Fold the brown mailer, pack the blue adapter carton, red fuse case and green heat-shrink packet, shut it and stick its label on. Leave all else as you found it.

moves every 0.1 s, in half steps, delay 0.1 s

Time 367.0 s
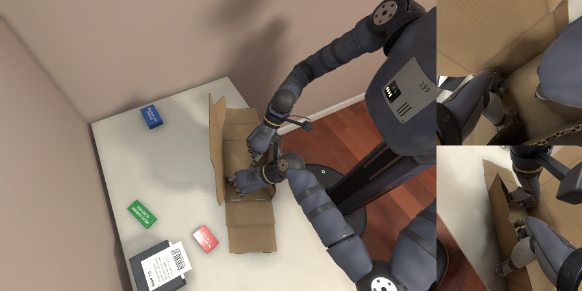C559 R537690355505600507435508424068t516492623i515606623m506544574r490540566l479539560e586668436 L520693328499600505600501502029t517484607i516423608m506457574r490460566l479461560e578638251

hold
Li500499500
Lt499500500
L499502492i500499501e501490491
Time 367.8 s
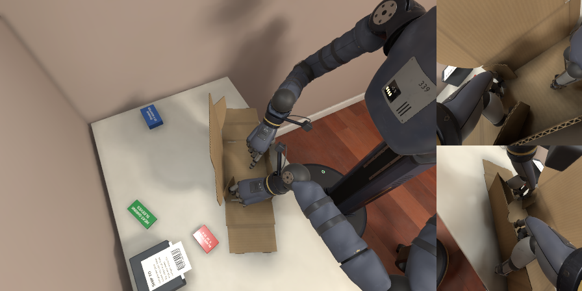C559 R537690355505600507435508424068t515492623i515606623m506544574r490540566l479539560e586668436 L522692314500600507600500504030t516484607i516422608m506457574r490460566l479461560e586633241

L501490413497488492500
L501490415494482489500e528466463
L501492415494478487500e522468472
L502496417494474487500e523476475
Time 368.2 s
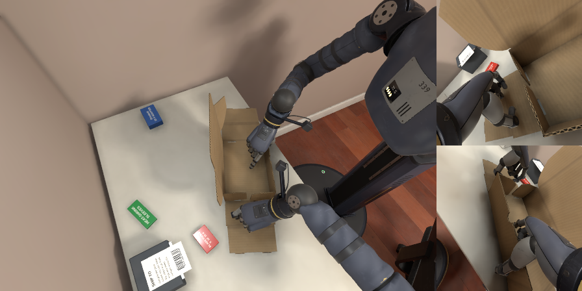C559 R537690355505600507435508424068t515492623i515606623m506544574r490540566l479539560e586668436 L524689296506600505598493516029t516484607i516423608m506457574r490460566l479461560e593626233

L503502421497472486500e523480480
L505506427499472485500
Rt501500500i502485504 L505508431502472487500
L506510441503474489500
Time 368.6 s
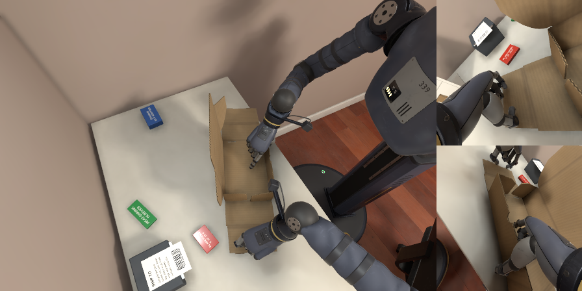C559 R537690355505600507435508424068t515492623i515606623m506544574r490540566l479539560e586668436 L526690279515599507592484537029t516484607i516423608m506457574r490460566l479461560e598623229

L503508465502484493500
hold
hold
hold
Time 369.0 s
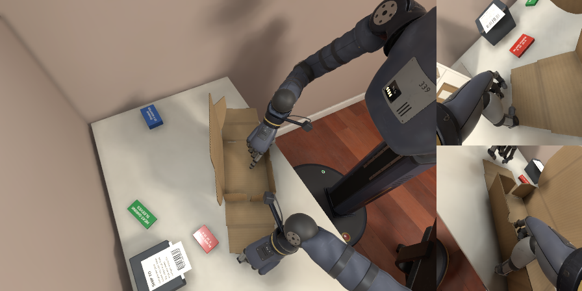C559 R537690355505600507435508424068t516492623i515606623m506544574r490540566l479539560e586668436 L527690275517598509588481543029t516484607i516423608m506457574r490460566l479461560e599622228

hold
hold
Rt499500500i503485504
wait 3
L494492513498514501500
L490480527498528501500
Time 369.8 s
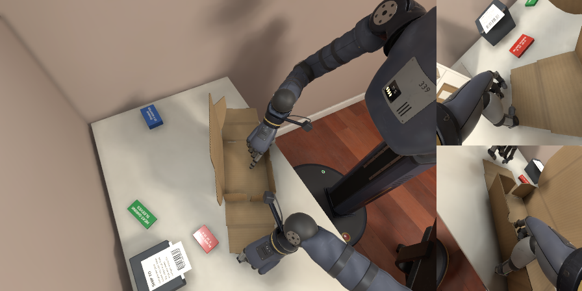C559 R537690355505600507435508424068t515492623i515606623m506544574r490540566l479539560e586668436 L526689276517598507590482539029t516484607i516423608m506457574r490460566l479461560e599622228

L488476533501534502500
L486476534501534502500
L487476532501534502500
L487474532501534502500
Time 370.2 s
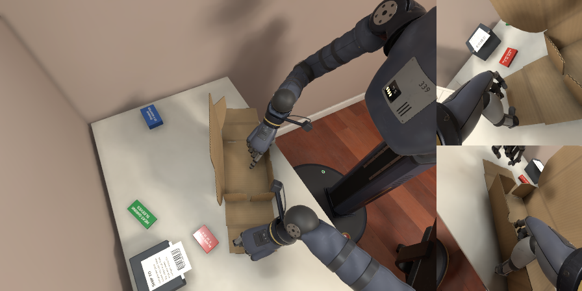C559 R537690355505600507435508424068t515492623i515606623m506544574r490540566l479539560e586668436 L524684282517599503597483518029t516484607i516423608m506457574r490460566l479461560e597621228

L487474532501532502500
L488478533500532500500
L489478535500534500500e481488506
L489480537500534500500e476486510
